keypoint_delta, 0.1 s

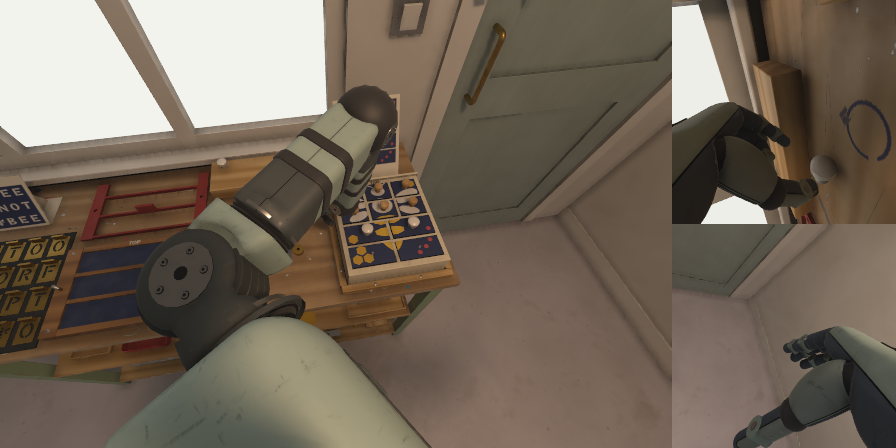R 518 355 -71, 0 100 0, 73 0 69, 81, tips 13 -10 103, 18 89 104, 3 90 105, -11 90 102. L -151 662 492, -71 70 3, -4 0 -100, 26, tips 12 -12 104, 12 -66 105, 5 -36 62, -9 -34 56. Base. Head 47 58. Camera 713, 0 85 52, 100 0 0

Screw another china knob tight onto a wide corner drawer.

R500500500 L492509500499499496500499505t500500500i500500500m500500500r500500500 B500500500 E500500
